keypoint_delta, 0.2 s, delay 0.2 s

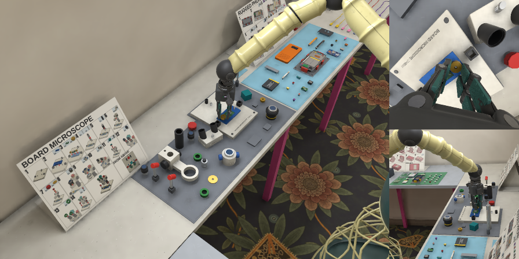R 129 1149 1185, 0 100 0, -99 0 11, 23. Camera 1204, 0 73 68, 100 0 0

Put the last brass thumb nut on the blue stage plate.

R500497500515500499485500502
